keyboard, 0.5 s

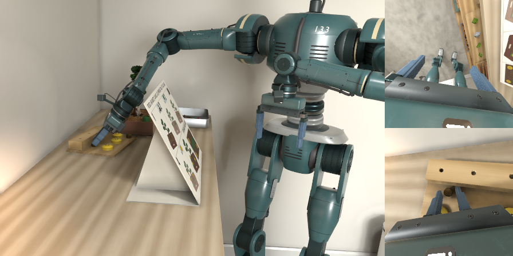R -324 427 1317, -61 79 -9, -14 0 99, 32. L 258 298 1022, 0 100 0, -81 0 58, 110. Base. Camera 1317, 1 26 96, 100 -5 0

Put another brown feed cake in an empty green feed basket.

R> f2 x14
